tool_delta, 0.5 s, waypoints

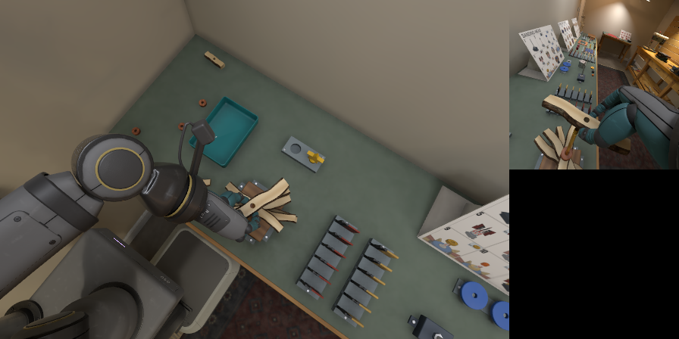R -8 393 24, 35 90 25, 58 0 -82, 9, tips 13 23 104, 13 52 105, 5 38 53. Base. Camera 729, 0 97 23, 100 0 0

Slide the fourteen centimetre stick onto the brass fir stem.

R502494513500500500491t501507498i501493498m500500500
